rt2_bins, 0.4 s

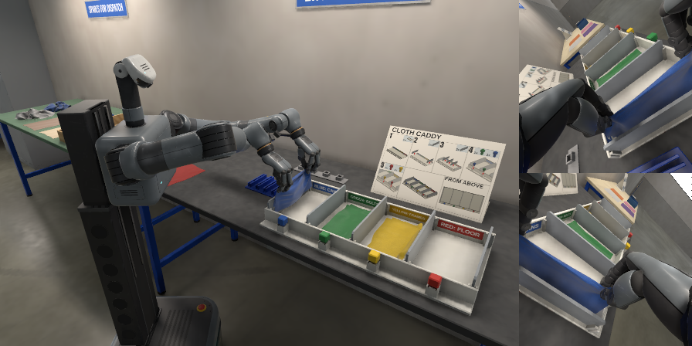R 546 23 143, -1 -1 -100, 80 -60 0, 0, tips 14 44 122, 24 54 126, 6 58 124, -13 50 121. L 653 170 144, 0 0 -100, -79 61 0, 0, tips 15 -41 122, 24 -53 126, 6 -58 123, -13 -48 121. Base. Camera 514 -1097 728, -4 90 -43, 100 3 -4

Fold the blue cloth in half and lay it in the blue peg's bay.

0 128 128 125 130 128 130 255 128 128 128 128 128 128 128 128 128 128 128 128 129 127 126 128 128 128 255 128 128 128 128 128 128 128 128 128 128 128 128 128 128 128
